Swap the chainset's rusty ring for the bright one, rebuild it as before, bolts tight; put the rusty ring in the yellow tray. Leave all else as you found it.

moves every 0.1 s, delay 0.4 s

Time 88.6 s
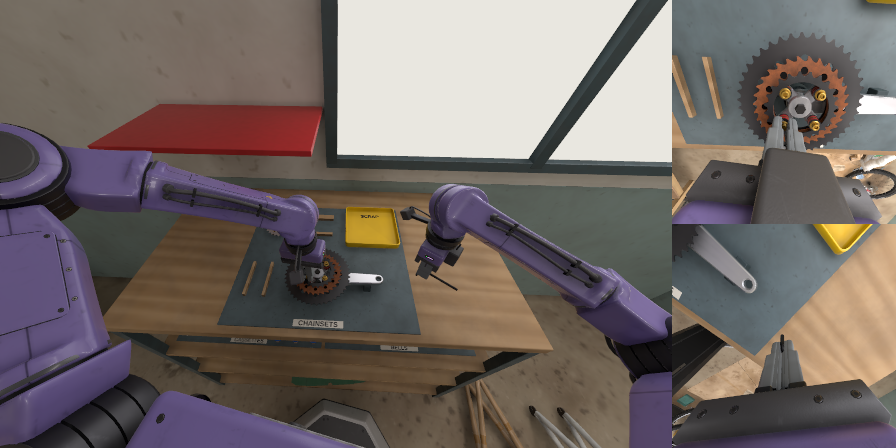C547 R554626324500600500564500577004e614589269 L481635327500600500600500504008e414537299 E513546

L500496500500432500500e528477484
L500497500500452500500e520485488
L500498500500476500500
hold
hold
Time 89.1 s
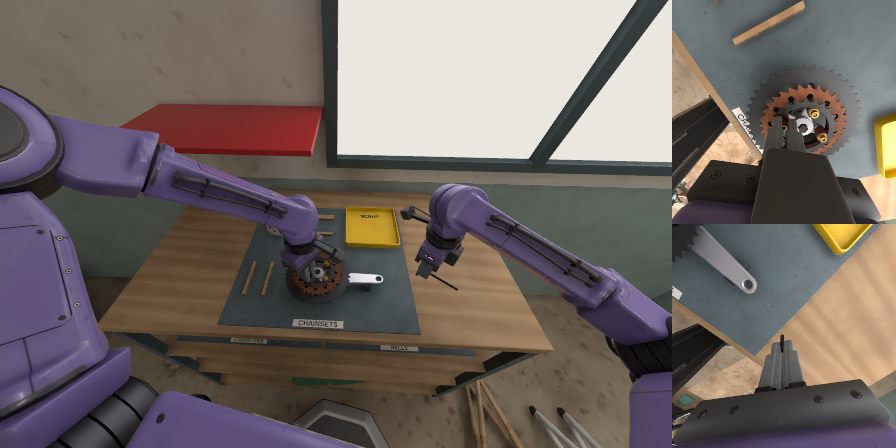C547 R554626324500600500564500577004e614589268 L481634327500600500541500591008e426525293 E513546

hold
L500495499
L500490500500502500500
L495487503500514500500
L489488508500528500500e474509502
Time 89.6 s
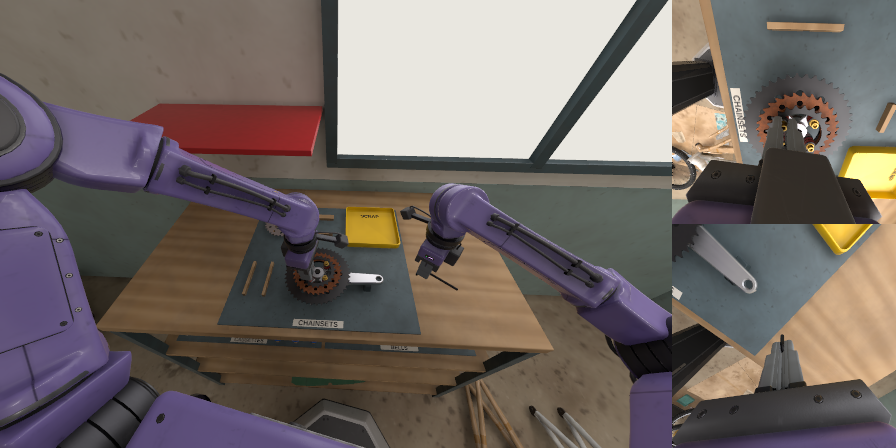C547 R554626324500600500564500577004e614589268 L481633327500600500521500598008e428524291 E513546

L478492515500541500500e461518506
L468496522500548500500e454526508
L459502528500552500500e451532507
L454506532500553501500e453537506
L452510533500553501500e457539504
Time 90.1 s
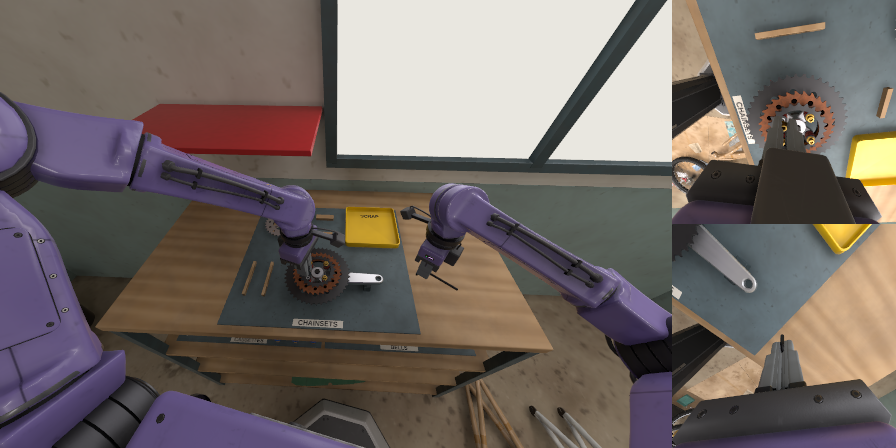C547 R554626324500600500564500577004e614589269 L477629329500600500547500588008e420526291 E513546

L451512534501551501500e462538502
L451515534501550500500e467537500
L451517534501550501500e473536500
L452519533500552501500e478536501
L454521532500554501500
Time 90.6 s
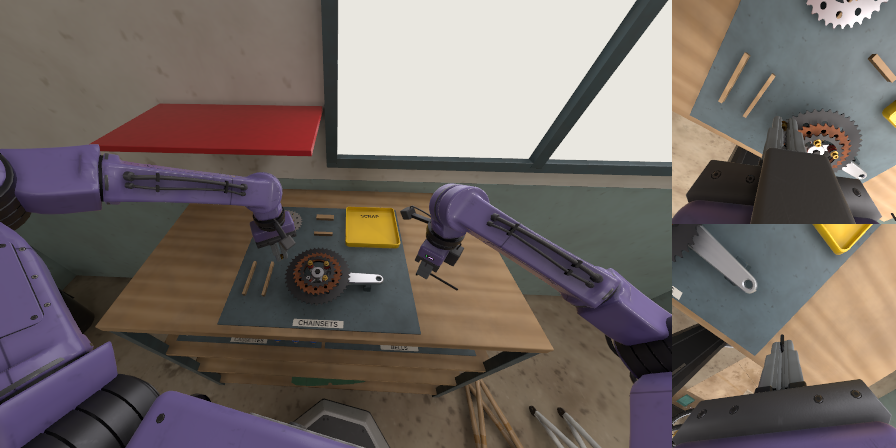C547 R554626324500600500564500577004e614589268 L458631343501600500596500527008e399542293 E513546

L460522527500554500500
L468522522501552500500
L480520514501539500500
L490518508501525500500
L497516503501512500500
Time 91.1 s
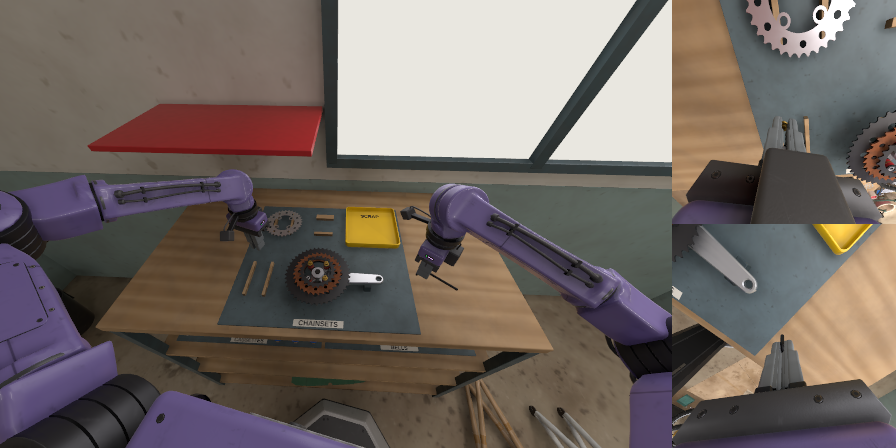C547 R554626324500600500564500577004e614589268 L437640357500600499586499449008e390557294 E513546

L499514501
L500510500
L500506500
hold
L501501500500500500513
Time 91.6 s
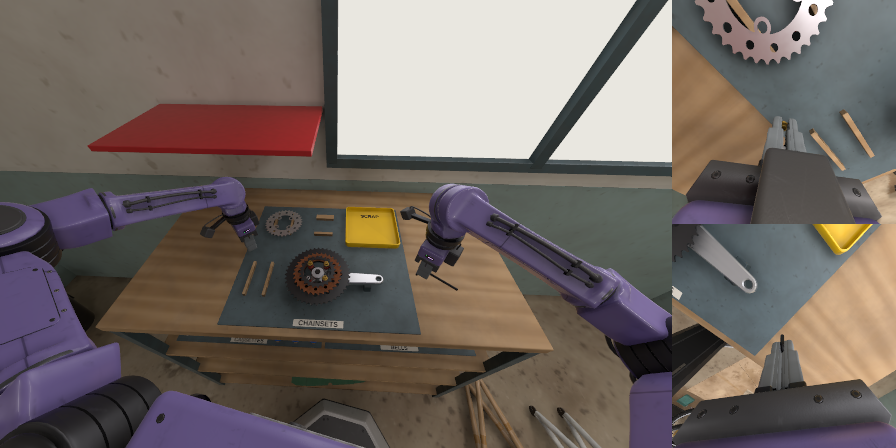C547 R554626324500600500564500577004e614589268 L431648361500600500560500420008e389562295 E513546

hold
hold
hold
hold
hold
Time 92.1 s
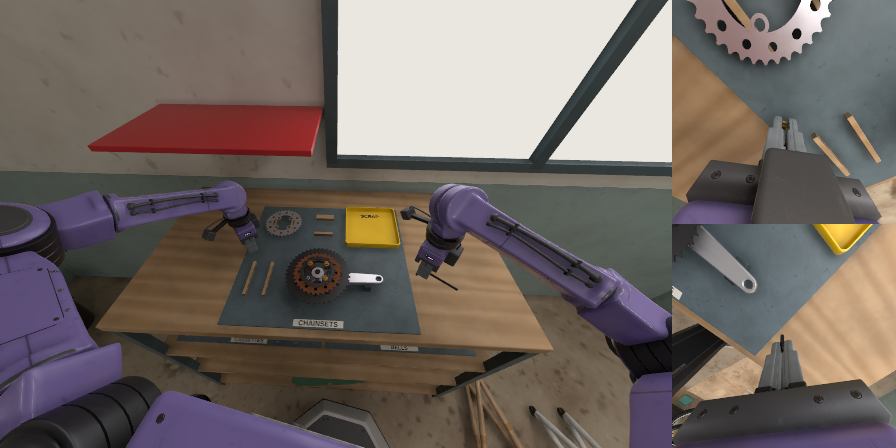C547 R554626324500600500564500577004e614589269 L431650361500600500560500420021e389563296 E513546

L501494499500504500500
L502488498500511500500
L508483496500530500500e496501496
L515481493500549500500e496503497
L523481489500563500500e498503499
L529481486500568500494e501500501
L535482484500569500500e504499504
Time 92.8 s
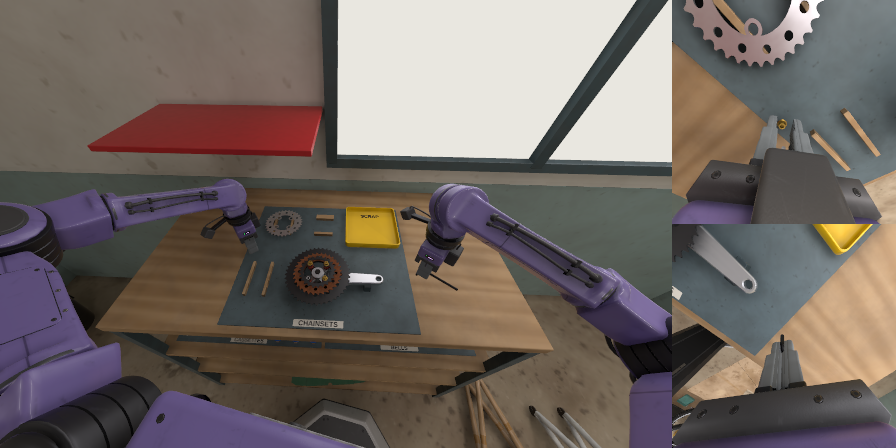C547 R554626324500600500564500577004e614589268 L432647361500600500548500412021e389562295 E513546

L539482482500569500500e507497506
L542483481500569500500e510497509
L544484480500569500500e511497510
L545486479500569500500e513498512
L545488479500569500500e516499514
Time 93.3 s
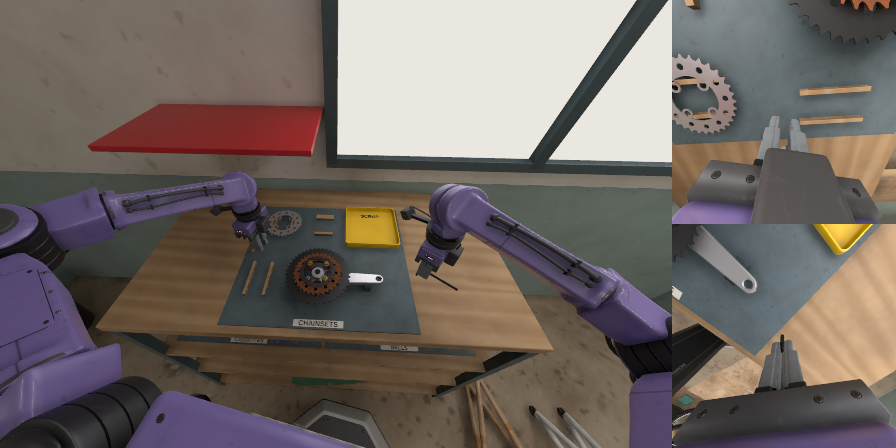C547 R554626324500600500564500577004e614589269 L446638355500600500451500413015e389563296 E513546

L543490480500569500500e518500515
L541492481500569500500e518502515
L538495482500569499500e517504514
L534498484500569499500e516506513
L527502487500568500500e514510512
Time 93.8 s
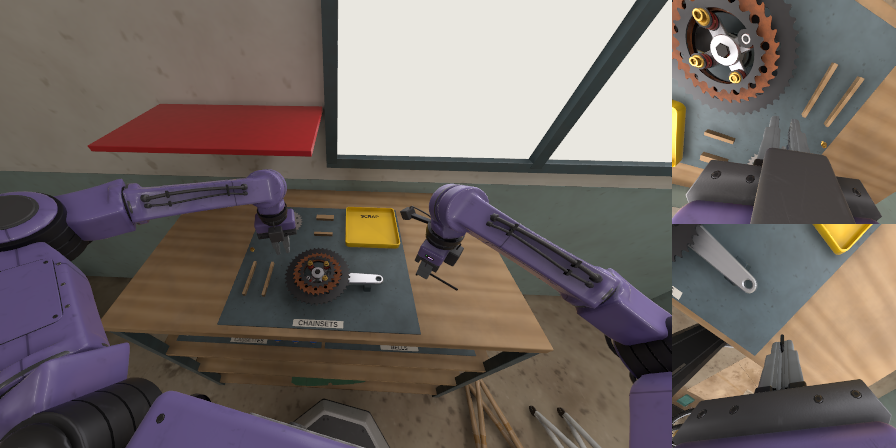C547 R554626324500600500564500577004e614589269 L465632346499600500400499502015e396562301 E513546

L521506490500564500500e512514511
L513510494500546500500
L507513497499525499500
L502511499
L500507499500502500500
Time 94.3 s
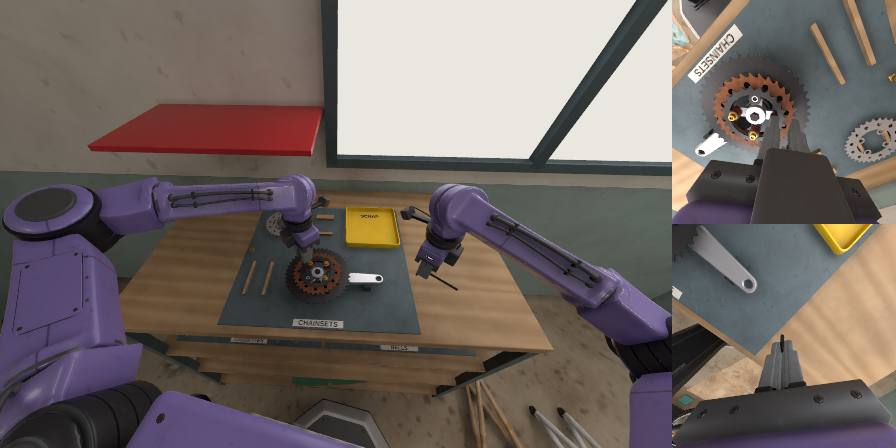C547 R554626324500600500564500577004e614589269 L479632339499600500452499588015e403565307 E513546

hold
L500501500500500500485
hold
hold
hold
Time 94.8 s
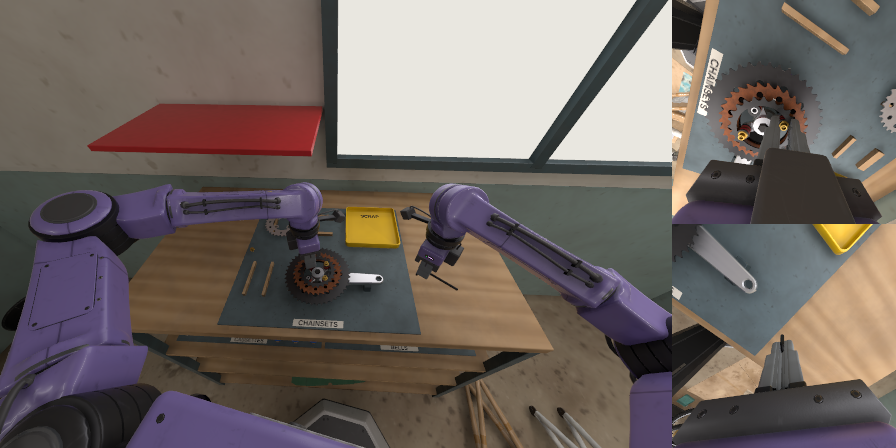C547 R554626324500600500564500577004e614589269 L481636338500600500473500596015e404568308 E513546

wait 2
L500500500500476500500
L500500500500451500500
L500500500500434500500e502486498
L500500500500430500500
L500500500500429500500
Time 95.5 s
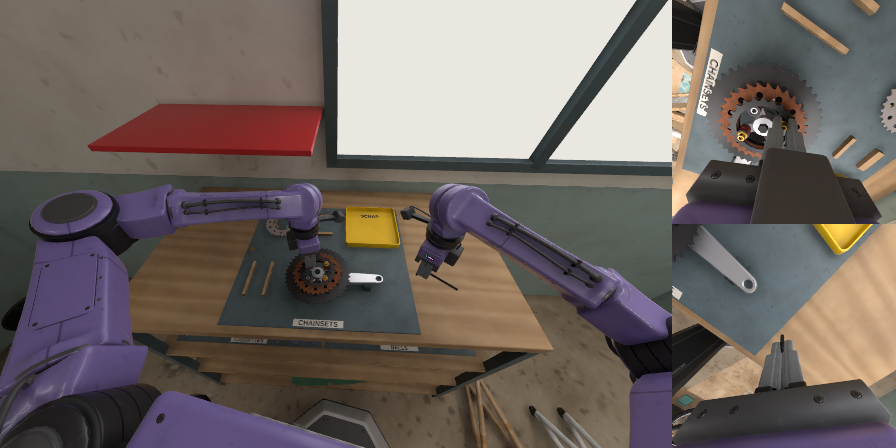C547 R554626324500600500564500577004e614589269 L481636338500600500467500594008e404567309 E513546

L500500500500429500500e505483498
L500500500500429500500
L500500500500429500500e506483497
L500500500500429500500
L500500500500429500500e509481496
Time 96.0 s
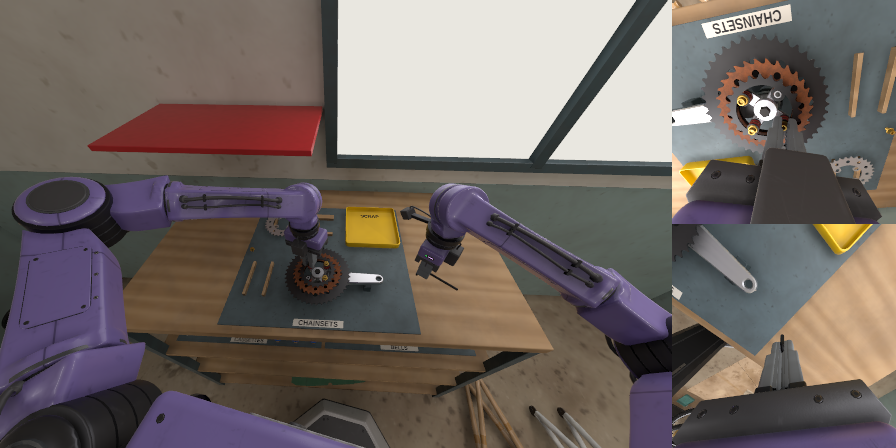C547 R554626324500600500564500577004e614589269 L481636338500600500401500517008e406560308 E513546

L500500500500429500500
L500500500499428500500e511480496
L500500500499428500500
L500500500499429500500e514478494
L500500500500429500500
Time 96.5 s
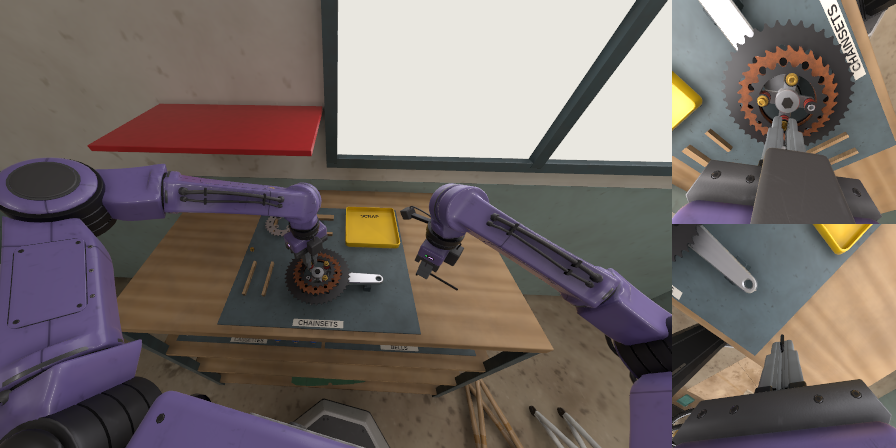C547 R554626324500600500564500577004e614589269 L481635338500600500440501420008e409551306 E513546

L500500500500429501500e517477493
L500500500500429501500
L500500500499429500500
L500500499500429500500e524475489
L500500499500429500500
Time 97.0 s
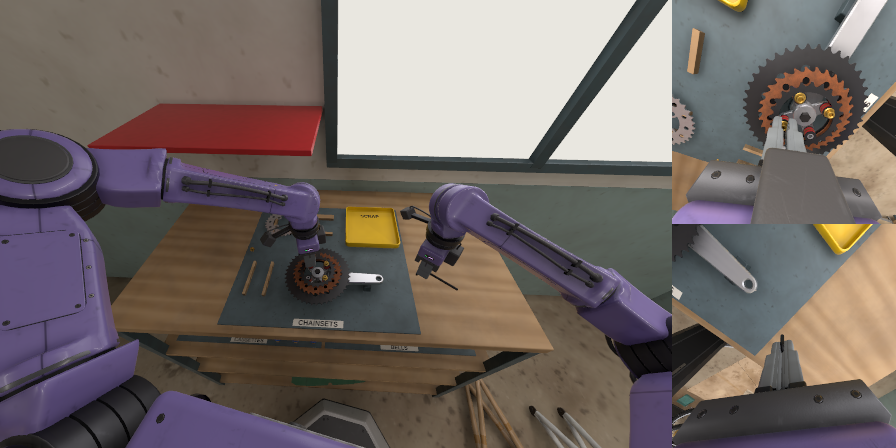C547 R554626324500600500564500577004e614589269 L481635338500600500545500411008e416541303 E513546

L500500499500429500500
L500500499500429500500e531479486
L500500499500429500500
L500500499500429500500
L500500499500429500500e535485485
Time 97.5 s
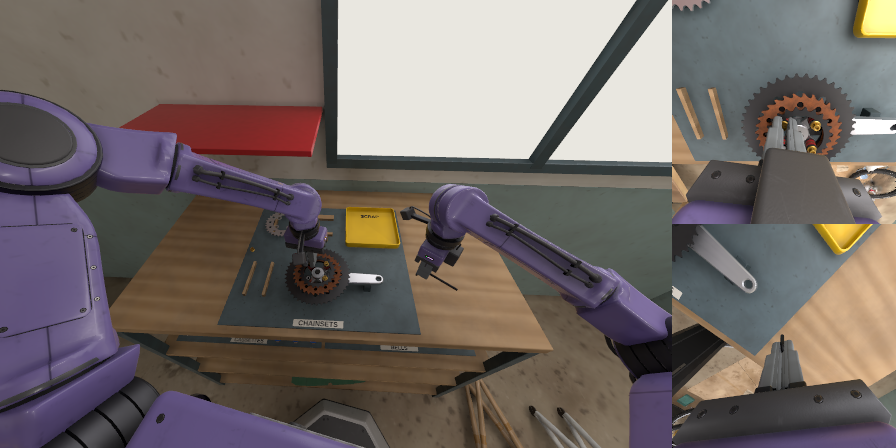C547 R554626324500600500564500577004e614589268 L481636338500600500600500499008e427530298 E513546

L500500500500433501500
L500499500500454501500
L500500500500477500500
hold
hold
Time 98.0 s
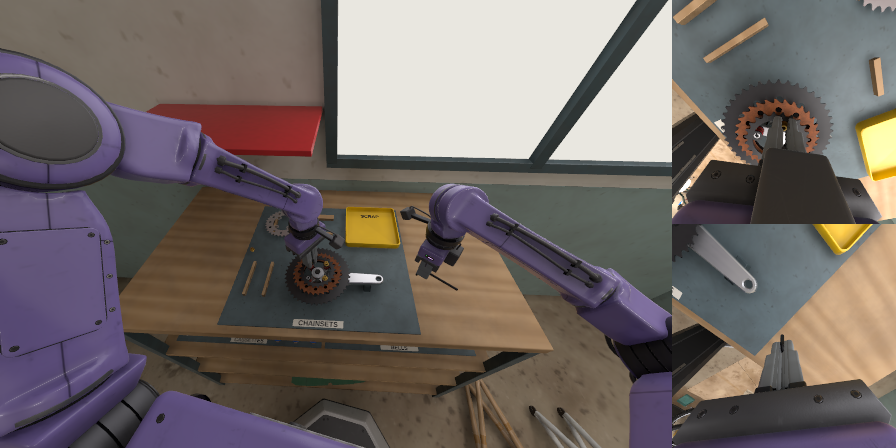C547 R554626324500600500564500577004e614589269 L481636338500600500546500589008e442523292 E513546

hold
L500500500500524500510
L500500499500549500507e475508511
L500500500500566500500
L499500500500569500500e464516516
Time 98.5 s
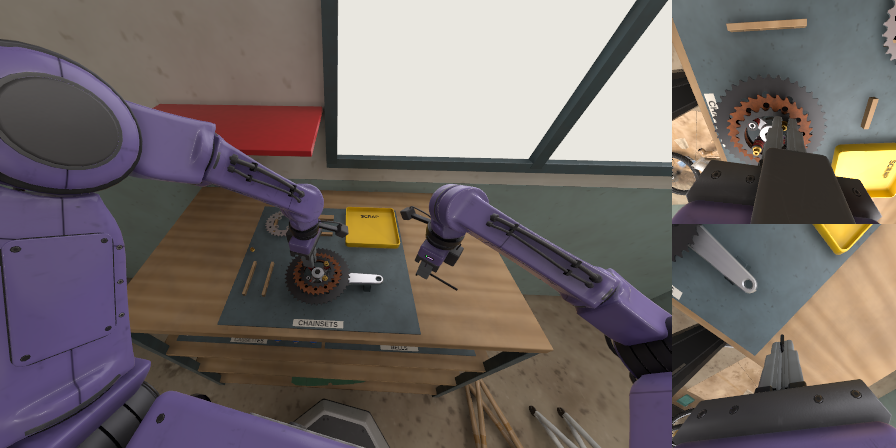C547 R554626324500600500564500577004e614589269 L481636338500600500527500596008e445522290 E513546

L499500500500569500500
L500500500500570500500e466521515
L500500500500570500500
L500499501500570500500e470524513
L500500500500569500500
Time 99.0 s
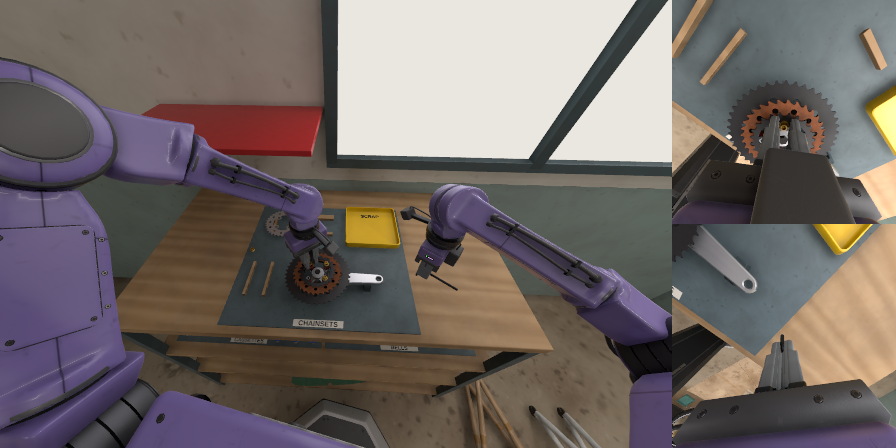C547 R554626324500600500564500577004e614589268 L481636338500600500592500538015e432527296 E513546

L500500500500569500500e475525512
L500500500501570500500
L500500500501570500500e479525509
L500500500500570500500
L500500500500570500500e484525508
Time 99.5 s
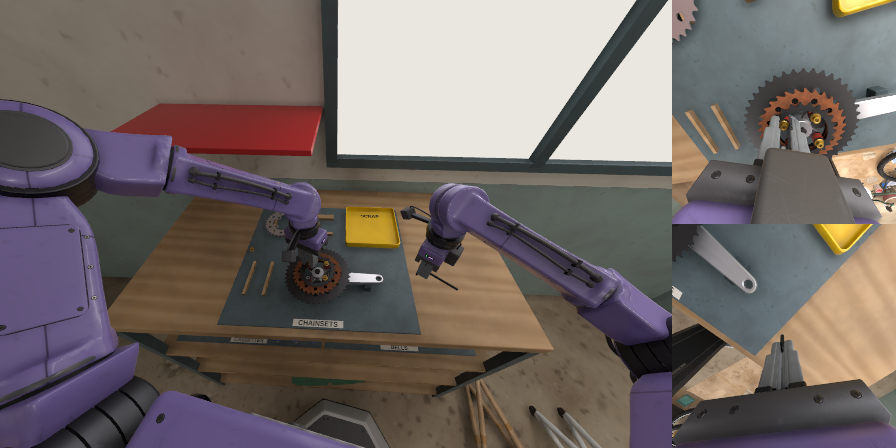C547 R554626324500600500564500577004e614589268 L481635338500600500584500445015e421535301 E513546

L500500500500570500500
L500500500500570500500e487523506
L499500500500569500500
L500500500500569500500
L500500500501570500500e491521504
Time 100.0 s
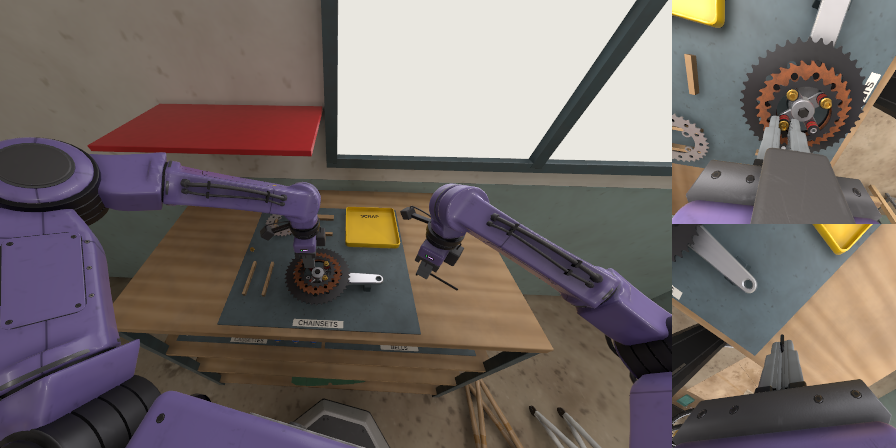C547 R554626324500600500564500577004e614589268 L481635338500600500479500402015e411548305 E513546

L500500499501570500500
L500500500500570500500
L500500500500570500500e494519503
L500500500500570500500
L500501500500570500500
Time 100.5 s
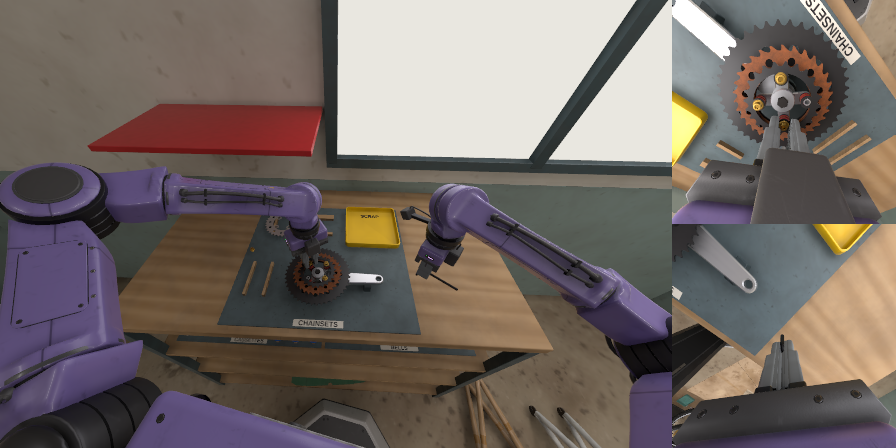C547 R554626324500600500564500577004e614589269 L481635338500600500404500472015e407557307 E513546

L500500500500570500500e494516501
L500500500500566500500
L500500500500546500500
L500500500500523500485
L500500500500506500500
